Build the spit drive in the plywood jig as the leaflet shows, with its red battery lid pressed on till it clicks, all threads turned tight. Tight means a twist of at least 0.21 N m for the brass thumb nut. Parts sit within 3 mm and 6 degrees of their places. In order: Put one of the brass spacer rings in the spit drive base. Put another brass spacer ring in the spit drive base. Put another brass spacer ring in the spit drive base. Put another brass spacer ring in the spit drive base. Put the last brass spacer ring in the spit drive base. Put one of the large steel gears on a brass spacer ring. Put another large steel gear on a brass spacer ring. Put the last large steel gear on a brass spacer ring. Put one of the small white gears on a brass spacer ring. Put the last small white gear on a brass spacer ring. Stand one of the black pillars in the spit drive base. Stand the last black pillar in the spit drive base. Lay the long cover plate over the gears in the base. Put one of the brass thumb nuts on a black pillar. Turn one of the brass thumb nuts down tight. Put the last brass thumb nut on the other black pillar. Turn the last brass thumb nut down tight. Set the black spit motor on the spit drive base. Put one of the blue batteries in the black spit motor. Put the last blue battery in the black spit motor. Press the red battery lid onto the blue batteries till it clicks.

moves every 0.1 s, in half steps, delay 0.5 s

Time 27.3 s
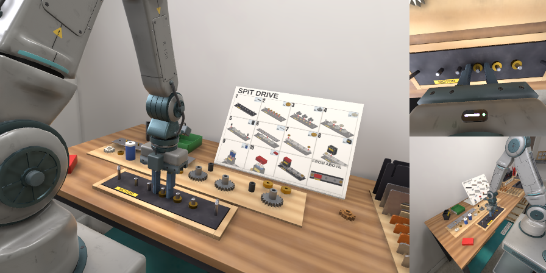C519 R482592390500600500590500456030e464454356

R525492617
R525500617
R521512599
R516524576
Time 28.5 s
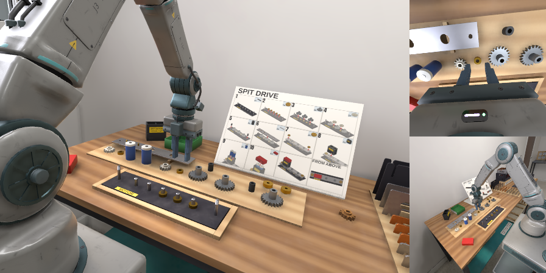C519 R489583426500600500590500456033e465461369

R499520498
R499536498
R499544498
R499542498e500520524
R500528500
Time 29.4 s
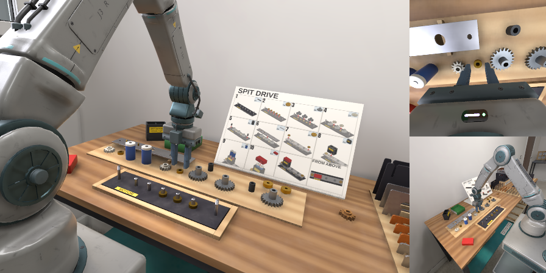C519 R489590426500600500590500456033e466465372

hold
hold
hold
hold
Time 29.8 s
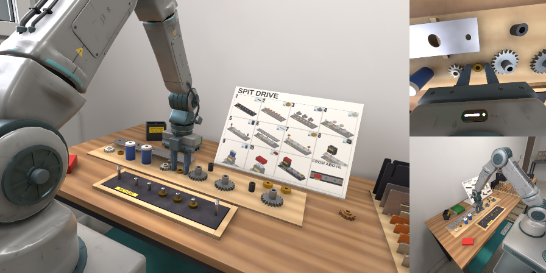C519 R489594426500600500590500456033e466467375

hold
R500486500
R497468499
R489440490
R475424474
R456430454
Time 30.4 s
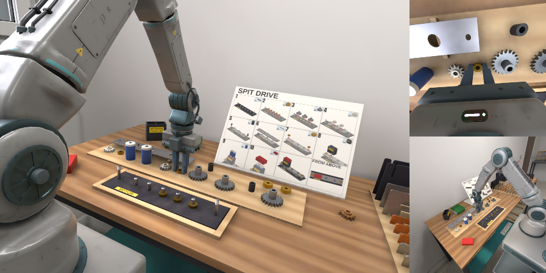C519 R489594426500600500590500456021e466467375

R437454437
R425480427
R421494422
R421502422
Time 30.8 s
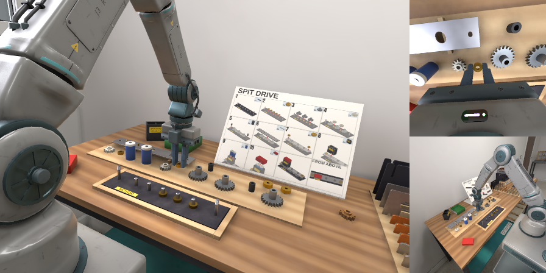C519 R488586425500600500590500456021e464463371

R425506427
R446520448
R470532470
R490532489
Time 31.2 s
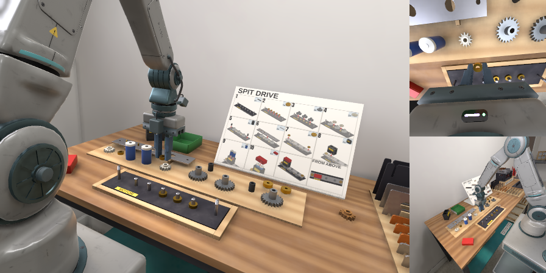C519 R475578413501600500590500456021e457454358

R496522497
R499510498
R500506500
hold
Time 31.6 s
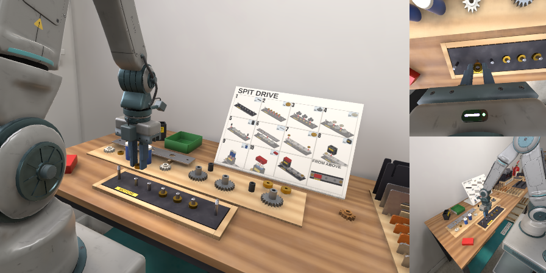C519 R462580400501600500590499456021e451449350

hold
R500500500
hold
hold
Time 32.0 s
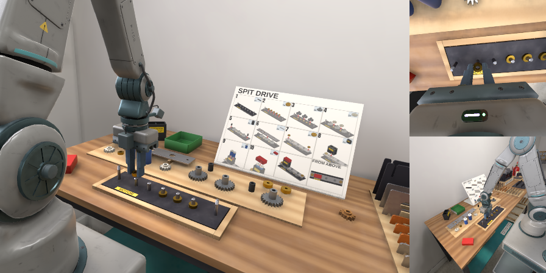C519 R462584399500600500590500456021e451451353

R500502500
R500506500
R500510500
R500510500
R500510500
R500510500
R500510500
R500510500
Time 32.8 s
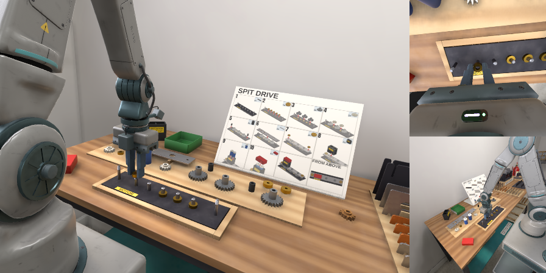C519 R462585399500600500590500456021e451451354

R500510500
R500510500
R500510500
R500510500
